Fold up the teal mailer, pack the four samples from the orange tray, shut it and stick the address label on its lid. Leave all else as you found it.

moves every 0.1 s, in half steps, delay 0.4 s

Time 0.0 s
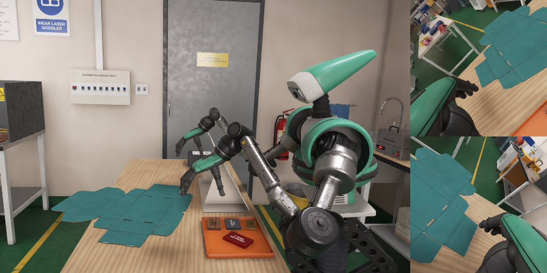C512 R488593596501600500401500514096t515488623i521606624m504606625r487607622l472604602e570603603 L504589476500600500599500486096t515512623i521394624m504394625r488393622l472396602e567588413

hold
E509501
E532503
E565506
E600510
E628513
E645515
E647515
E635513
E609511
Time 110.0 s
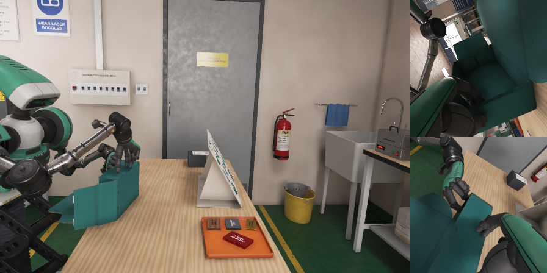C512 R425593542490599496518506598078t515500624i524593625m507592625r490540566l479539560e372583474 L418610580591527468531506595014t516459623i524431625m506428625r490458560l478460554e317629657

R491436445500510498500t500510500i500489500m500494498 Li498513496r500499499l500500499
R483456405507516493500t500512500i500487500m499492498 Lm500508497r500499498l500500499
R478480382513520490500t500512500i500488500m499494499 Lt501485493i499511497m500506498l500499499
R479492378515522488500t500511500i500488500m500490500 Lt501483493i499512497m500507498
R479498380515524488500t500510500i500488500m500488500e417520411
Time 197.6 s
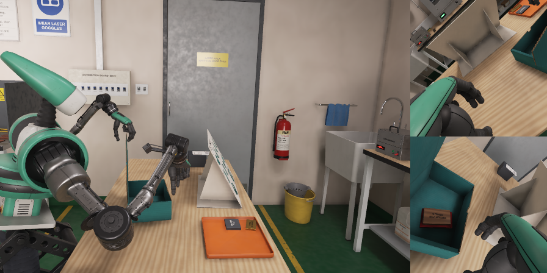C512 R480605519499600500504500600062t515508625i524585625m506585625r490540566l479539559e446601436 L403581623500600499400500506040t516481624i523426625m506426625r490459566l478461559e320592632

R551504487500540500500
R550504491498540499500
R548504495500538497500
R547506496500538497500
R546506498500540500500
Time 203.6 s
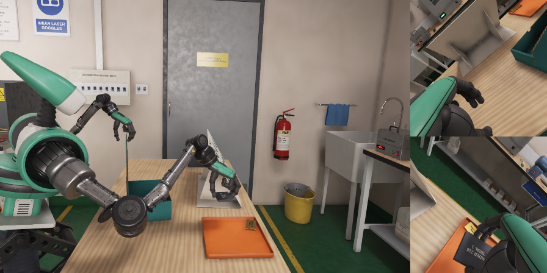C512 R522606512500600500598500520049t515515624i524579626m507580625r490543556l478542551e454598448 L403581623500600499400500506040t516481624i523426625m506426625r490459566l478461559e320592632

R458498500500458500500
R458498500499458502500
R458498500500458503500
R457498502502460501500
R457498499502460501500
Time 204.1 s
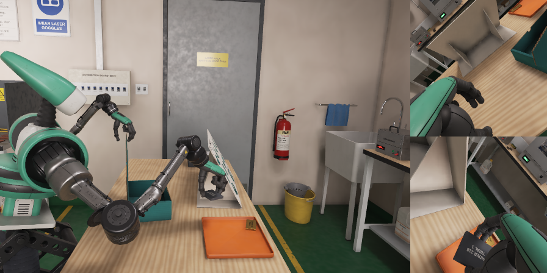C512 R511605512500600499584500554049t515515624i524579626m507580625r490543556l478542551e450598439 L403581623500600499400500506040t516481624i523426625m506426625r490459566l478461559e320592632

R456498500500458500500
R456496503500458500500
R455498508500460500500t502514498
R453498511499460502500
R452500513499458502500
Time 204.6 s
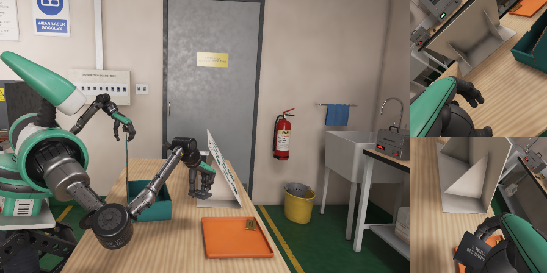C512 R500605512499600500560501580049t515515624i524579626m507580625r490543556l478542551e446599434 L403581623500600499400500506040t516481624i523426625m506426625r490459566l478461559e320592632

R450498516500458503500
R448500522502460501500
R446500528500460500500
R442500533500458500500
R440498536500458500500
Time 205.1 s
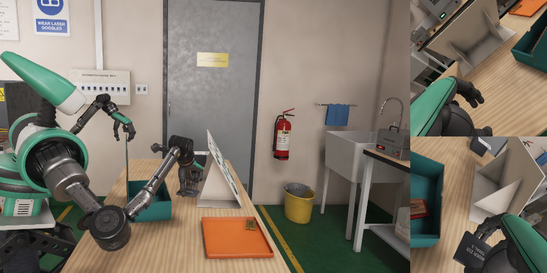C512 R489604515500600499527501596049t516515624i524579626m507580625r490543556l478542551e445599433 L403581623500600500400500506040t516481624i523426625m506426625r490459566l478461559e320592632

R437500541500458500500
R437500544500460500500
R436500545502460501500
R436502545502460501500
R435506547500458500500
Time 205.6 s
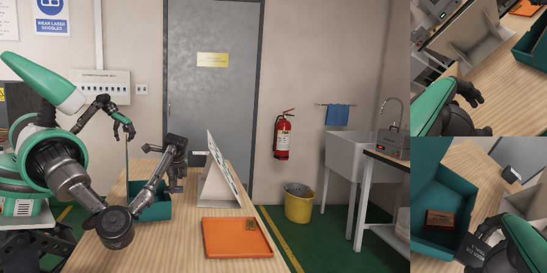C512 R474605522500600499492501600049t516515624i524579626m507580625r490543556l478542551e447601437 L403581623500600500400500506040t516481624i523426625m506426625r490459566l478461559e320592632

R440522543500462500500
R448550539500466500500
R463578528502476501500
R481598513502488501500
R493590503
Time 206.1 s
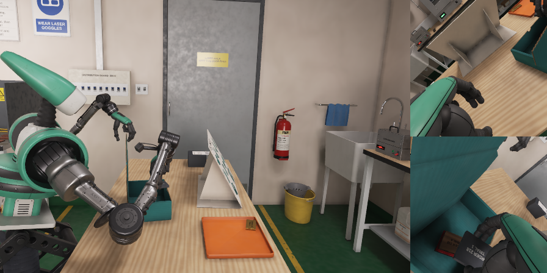C512 R458606534501600499457501590049t516515624i524579626m507580625r490543556l478542551e451604448 L403581623500600500400500506040t516481624i523426625m506426625r490459566l478461559e320592632

R498564499500500500500
R500534500
hold
hold
hold
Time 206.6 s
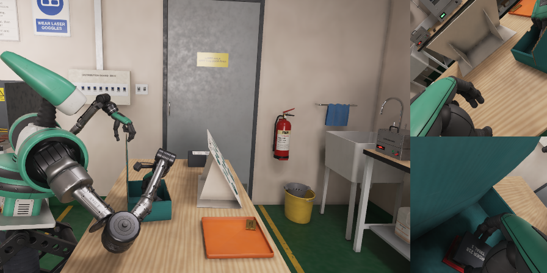C512 R452626539500600499445501584049t516515624i524579626m507580625r490543556l478542551e446612450 L403581623500600500400500506040t516481624i523426625m506426625r490459566l478461559e320592632

hold
R500500500
Rt500514498m499493499
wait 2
Rt500509499i500496499m500496499
Rt500501500i500499500m500499500
Rt500499500i500501500m500501500
Rt500499500i500502500m500502500
Rt500498500i500502500m500502500
Rt500498500i500503500m500503500
Rt500492500i500507500m500507500r500498502l500499502
Rr500499504
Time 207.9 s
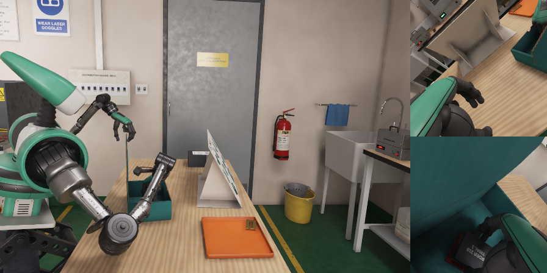C512 R452629539500600499445501584053t516513624i524581625m506581625r490543556l478542551e445613448 L403581623500600500400500506040t516481624i523426625m506426625r490459566l478461559e320592632

Rr500498507l501498505
Rl501499503
R500482500r500500504l501498504
R500444500r500500502l501499503
R505408496500502500500t499500500r500500502
R514396488500510500500l500500502
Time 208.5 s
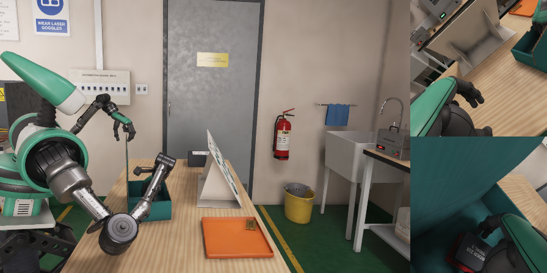C512 R452629539500600499445501584068t516505624i524588625m506588625r490541561l478540555e445613448 L403581623500600500400500506040t516481624i523426625m506426625r490459566l478461559e320592632

R528410478500518500500r500499502
R544440465500530500500
R557468457499536502500
R561488455499540502500
R560494457500540500500
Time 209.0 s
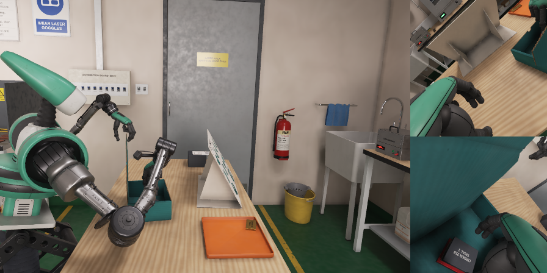C512 R454611538501600500449501586068t515505624i524588625m506588625r490541565l479539559e449608452 L403581623500600499400500506040t516481624i523426625m506426625r490459566l478461559e320592632

R560498457500540500500
R560498457500538500500
R559500458498538499500
R559500461498540499500t500501500i500499500m500499500
R560500464500540500500
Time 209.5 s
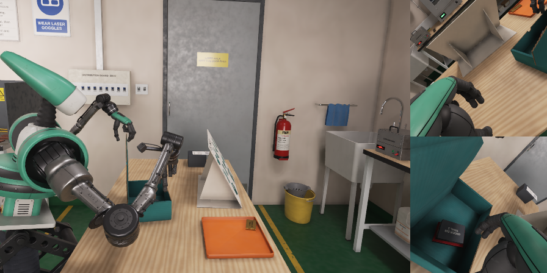C512 R467605528500600500475500597068t515505624i524588625m506588625r490540566l479539559e449603443 L403581623500600499400500506040t516481624i523426625m506426625r490459566l478461559e320592631

R559500468500540500500
R558502473498540499500t500501500
R559504476498540499500
R559504478500538500500
R559506483500538500500
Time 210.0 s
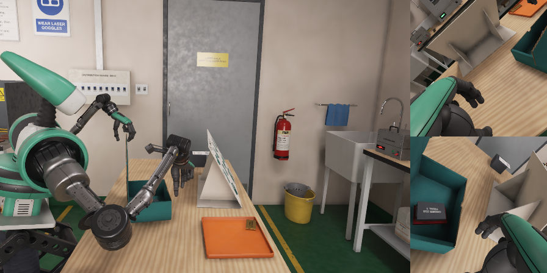C512 R483605517499600500512500599067t515505624i524587625m506588625r490540566l479539559e445599433 L403581623500600499400500506040t516481624i523426625m506426625r490459566l478461559e320592632

R558506487501540498500
R557506489500540497500
R557506492500540497500
R556506493498538499500
R558508494500540500500
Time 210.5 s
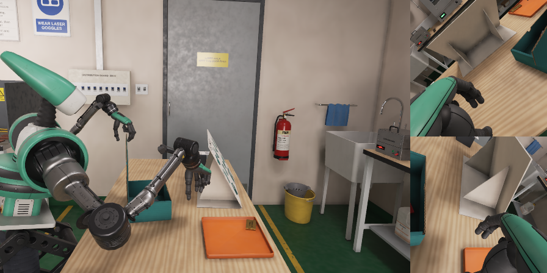C512 R498606512499600499545501589067t515506624i524587625m506588625r490540566l479539559e445597431 L403581623500600500400500506040t516481624i523426625m506426625r490459566l478461559e320592632

R558506494500540500500
R556508493501540498500
R556506493500538497500
R558508494498538499500
R558506494500540500500
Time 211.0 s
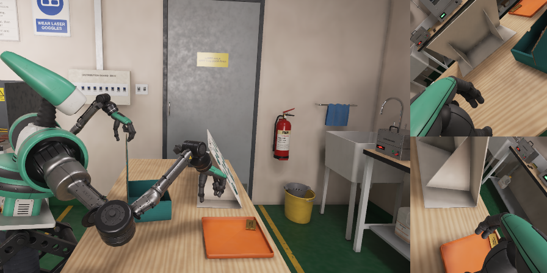C512 R511608510499600499570501571066t515506624i524587625m506588625r490540566l479539559e448597434 L403581623500600500400500506040t516481624i523426625m506426625r490459566l478461559e320592632

R558508494500540500500
R556506493500540497500
R556506493500540497500
R558508494498540499500
R560508496500538500500
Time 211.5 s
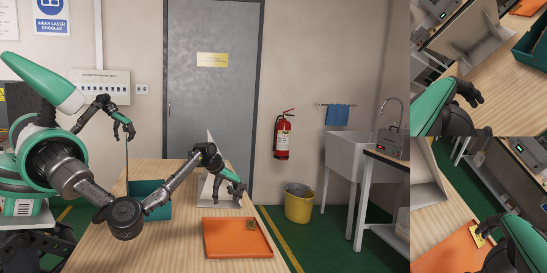C512 R527610508499600500592501540066t515506624i524587625m506588625r490540566l479539559e452597442 L403581623500600500400500506040t516481624i523426625m506426625r490459566l478461559e320592632

R550506496500532500500
R528502495500520497500
hold
R500500500
hold
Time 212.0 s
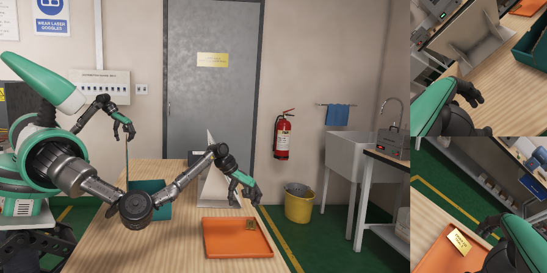C512 R540612506498600500599502510066t515506624i524587625m506588625r490540566l479539559e457596453 L403581623500600500400500506040t516481624i523426625m506426625r490459566l478461559e320592632

R499502502
R500524500
R500554500
R498576499
R500576500
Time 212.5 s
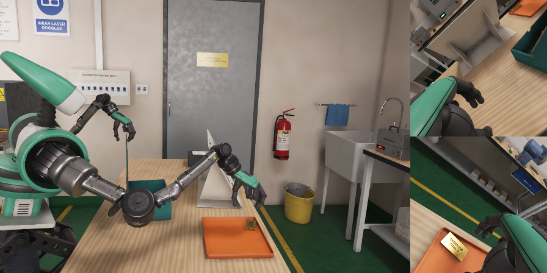C512 R544612505500600500600500501066t515506624i524587625m506588625r490540566l479539559e458595456 L403581623500600500400500506040t516481624i523426625m506426625r490459566l478461559e320592632

R501558498
R500534500
R498516499
R498512499
R500508500
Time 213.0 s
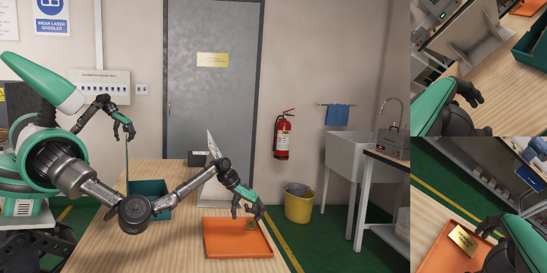C512 R544627505499600500600501501066t515506624i524587625m506588625r490540566l479539559e455600455 L403581623500600500400500506040t516481624i523426625m506426625r490459566l478461559e320592632

R500504500
hold
hold
hold
hold
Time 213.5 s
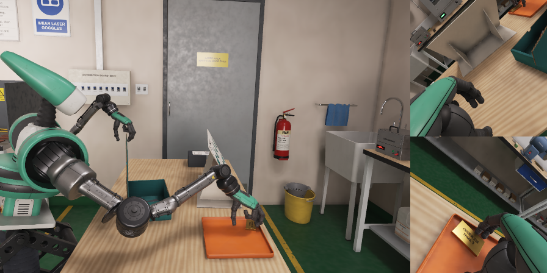C512 R544631505500600500600500502066t515506624i524587625m506588625r490540566l479539559e454602454 L403581623500600500400500506040t516481624i523426625m506426625r490459566l478461559e320592632

R500502500
R500504500
hold
R498504499
R494506498
R490508497
R486506495
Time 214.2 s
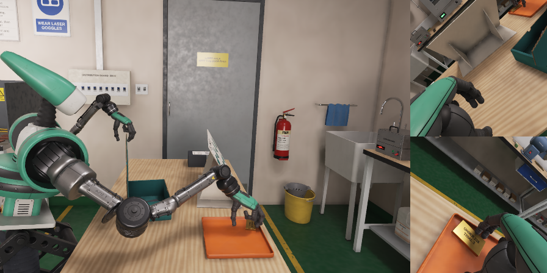C512 R544632505500600500600500501066t515506624i524587625m506588625r490540566l479539559e454602454 L403581623500600500400500506040t516481624i523426625m506426625r490459566l478461559e320592632

R482506494500500503500i499498500
R473506493
R465506490
R462506488i499497501m500498501
R461506489i500496501
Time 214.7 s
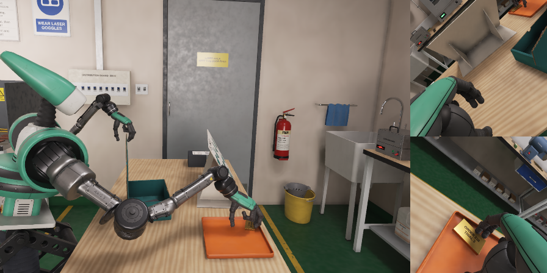C512 R542632505501600500600499502068t515506624i524589625m506588625r490540566l479539559e453603453 L403581623500600499400500506040t516481624i523426625m506426625r490459566l478461559e320592632

R461506489
R461508489i500495500
R462508488
R461508489
R461506489
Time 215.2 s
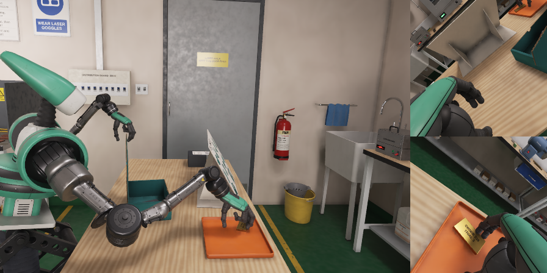C512 R534632503501600501600499502067t515506624i524589626m506587625r490540566l479539559e450604446 L403581623500600499400500506040t516481624i523426625m506426625r490459566l478461559e320592632

R465506490
Ri499496500
hold
R497508500
hold
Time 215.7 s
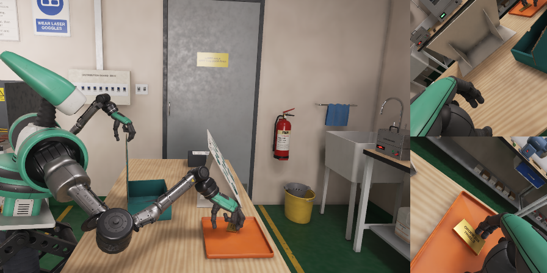C512 R525632501501600501600499502066t515506624i524588625m506587626r490540566l479539559e446604438 L403581623500600499400500506040t516481624i523426625m506426625r490459566l478461559e320592632

R500500500500500500500i500497500
R503492500500500503500m500501500
R507482500499500504500t500499500i500498500m500502499
R509460501500494503500t500493500i500506500m500508499
R509438504500484500500t500491500i500511500m500509500
R507442505500474500500i500510500
R504466505498466499500i500506500
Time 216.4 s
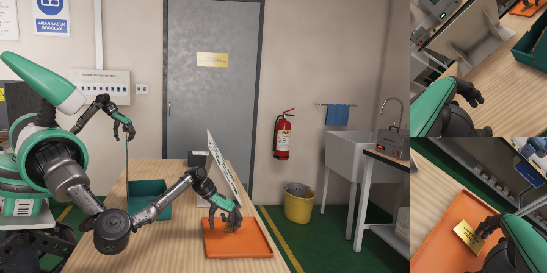C512 R524631500501600500600499502065t515506624i523586625m506587626r490540566l479539559e445604437 L403581623500600500400500506040t516481624i523426625m506426625r490459566l478461559e320592632

R502486504500462500500
R502490504500462500500
R502490504500462500500
R502488504501462498500
R502488504500462500500
